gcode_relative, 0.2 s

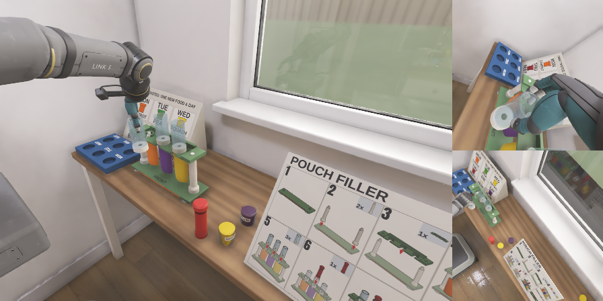R 469 -7 257, 0 -1 -100, 45 89 0, 37, tips 13 13 104, 18 63 105, 4 63 105. Base. Camera 146 -572 532, 70 51 -51, 61 -79 4

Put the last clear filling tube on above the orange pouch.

G91 G1 X18.6 Y35.8 Z23.1 A0.2 B0.0 C9.6 S22.9
